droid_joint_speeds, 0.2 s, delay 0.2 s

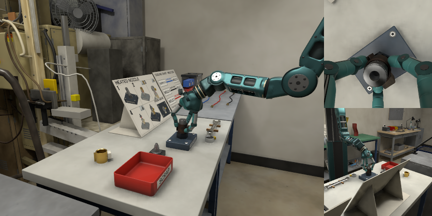R joints -7 13 81 33 -46 124, 578 101 82, 34 3 -94, -66 -70 -27, 38, tips 0 -27 152, 23 13 152, -24 14 152. Torso joints 846. Base. Camera 47 780 369, 68 -70 -24, -72 -70 0

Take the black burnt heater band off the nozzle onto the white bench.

[0.01, -0.02, 0.27, -0.11, -0.21, 0.17, 0.85, 0.000, 0.000, 0.000, 0.000, 0.000, 0.000, 0.000, 0.000, 0.000, 0.000, 0.000, 0.000, 0.00]
